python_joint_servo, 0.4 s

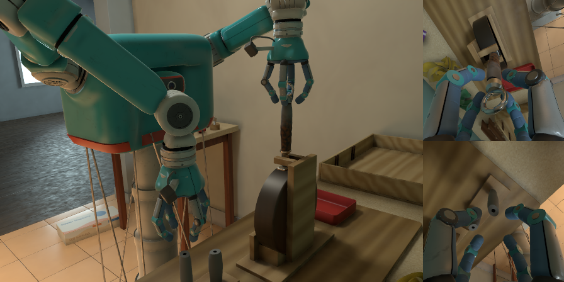R joints 105 60 -125 109 -76 48 67, 427 -278 183, -1 0 -100, -98 19 1, 45, tips 0 -29 123, 29 0 123, 0 29 123, -29 0 123. L joints 110 26 -84 72 -67 88 -97, 477 9 383, 1 -1 -100, -96 -29 -1, 35, tips 0 24 123, 24 0 123, 0 -24 123, -24 0 123. Torso joints 540. Base. Camera 836 -669 500, -63 73 -26, 77 64 -4
right.servo_j([1.838, 1.044, -2.185, 1.906, -1.328, 0.844, 1.176])
right.gripper.move(0.045)
right.move_thumb(0.000, -0.029, 0.123)
right.move_index(0.029, 0.000, 0.123)
right.move_middle(0.000, 0.029, 0.123)
right.move_ring(-0.029, 0.000, 0.123)
left.servo_j([1.922, 0.462, -1.472, 1.250, -1.171, 1.535, -1.692])
left.gripper.move(0.035)
left.move_thumb(0.000, 0.024, 0.123)
left.move_index(0.024, 0.000, 0.123)
left.move_middle(0.000, -0.024, 0.123)
left.move_ring(-0.024, 0.000, 0.123)
torso.move(0.540)
base.move(0.000, 0.000, 0.000)

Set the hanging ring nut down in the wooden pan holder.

right.servo_j([1.839, 1.045, -2.186, 1.907, -1.328, 0.844, 1.176])
right.gripper.move(0.046)
right.move_index(0.030, 0.000, 0.123)
right.move_middle(0.000, 0.030, 0.123)
right.move_ring(-0.030, 0.000, 0.123)
left.servo_j([1.891, 0.455, -1.423, 1.244, -1.211, 1.573, -2.239])
left.move_middle(0.000, -0.023, 0.123)
